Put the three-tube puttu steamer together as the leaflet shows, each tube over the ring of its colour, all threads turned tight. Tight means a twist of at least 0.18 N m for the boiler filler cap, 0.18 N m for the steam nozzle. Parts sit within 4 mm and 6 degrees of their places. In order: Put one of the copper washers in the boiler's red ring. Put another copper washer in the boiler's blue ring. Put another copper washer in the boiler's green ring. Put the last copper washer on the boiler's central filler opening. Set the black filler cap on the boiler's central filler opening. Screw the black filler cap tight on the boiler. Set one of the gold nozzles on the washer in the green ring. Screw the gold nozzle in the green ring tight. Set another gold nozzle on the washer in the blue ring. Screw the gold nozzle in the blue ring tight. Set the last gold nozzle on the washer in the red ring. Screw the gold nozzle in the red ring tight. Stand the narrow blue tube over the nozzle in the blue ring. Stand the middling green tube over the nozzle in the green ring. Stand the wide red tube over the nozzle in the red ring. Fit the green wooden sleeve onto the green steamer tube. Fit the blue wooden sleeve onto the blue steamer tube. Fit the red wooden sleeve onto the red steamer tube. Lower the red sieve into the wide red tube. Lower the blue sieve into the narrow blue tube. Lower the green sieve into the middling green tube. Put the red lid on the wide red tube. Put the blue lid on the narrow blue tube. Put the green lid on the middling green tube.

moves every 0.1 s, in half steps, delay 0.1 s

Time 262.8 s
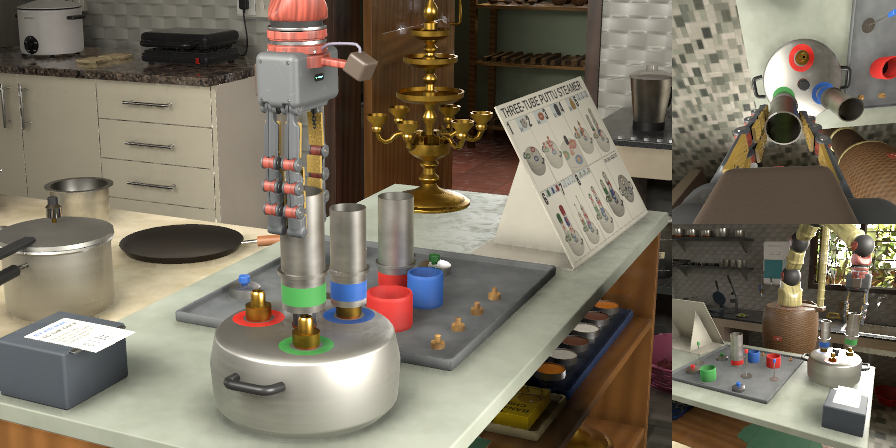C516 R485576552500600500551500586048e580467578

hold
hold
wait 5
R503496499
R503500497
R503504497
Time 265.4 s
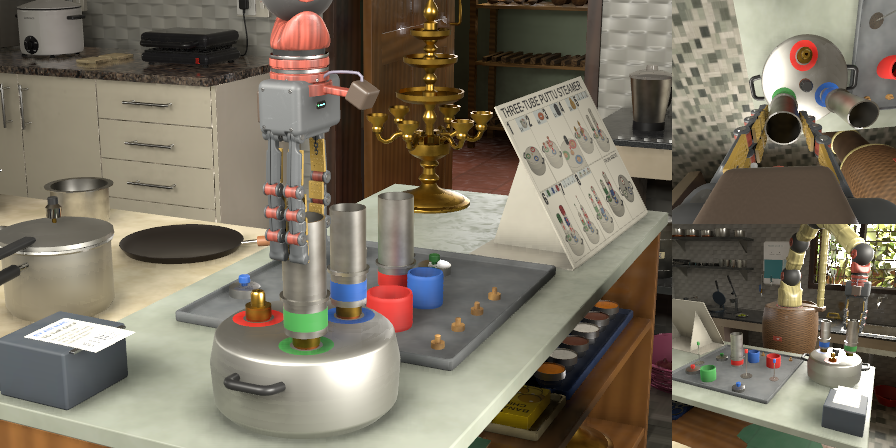C516 R486584552500600500551500586048e578470577

hold
hold
hold
hold
hold
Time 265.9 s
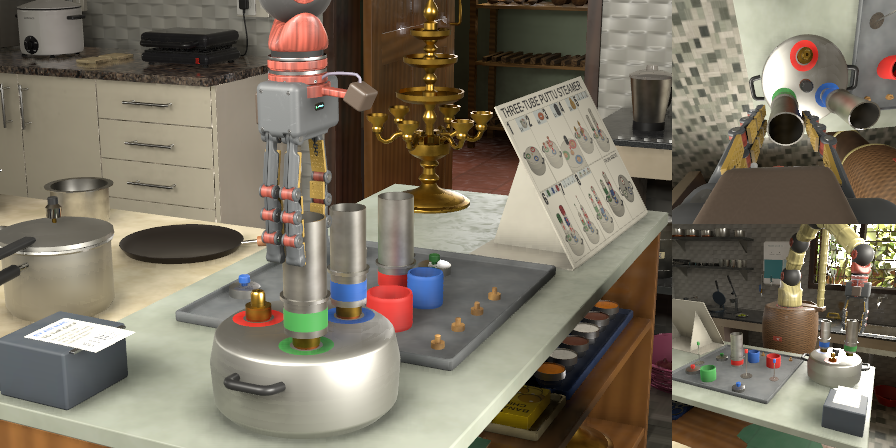C516 R485584552500600500551500586059e577470577

hold
hold
hold
R504478502
R504458502500500500511
R506432507
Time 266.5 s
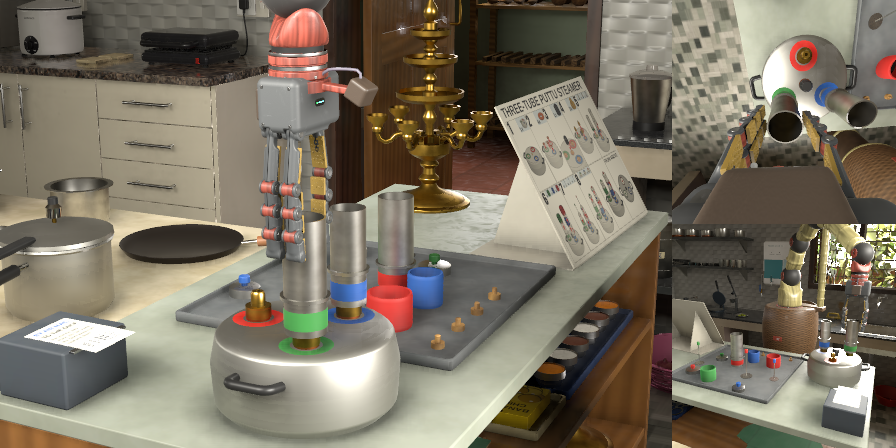C516 R485581552500600500551500586059e578469577

R509426519
R517442556
R524470589
R531492605
R530498607
